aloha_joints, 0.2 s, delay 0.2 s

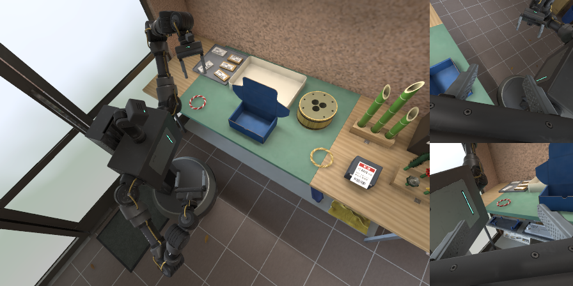R joints 51 35 -15 134 -59 36 -86, 359 -84 240, -34 94 -7, 94 34 -5, 110. L joints 28 134 24 108 -26 75 -52, 310 286 502, 33 -62 -71, -88 -48 0, 73. Torso joints 557. Base. Camera 737 -322 1217, -29 38 -88, 93 32 -17
[0.496, 2.339, 0.423, 1.877, -0.457, 1.316, -0.910, 0.66, 0.888, 0.611, -0.255, 2.332, -1.029, 0.625, -1.503, 1.00, 0.557, 0.000, 0.000, 0.000]

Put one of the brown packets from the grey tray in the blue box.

[0.553, 2.343, 0.295, 1.884, -0.498, 1.347, -1.002, 0.66, 0.887, 0.610, -0.256, 2.334, -1.029, 0.622, -1.502, 1.00, 0.557, 0.000, 0.000, 0.000]
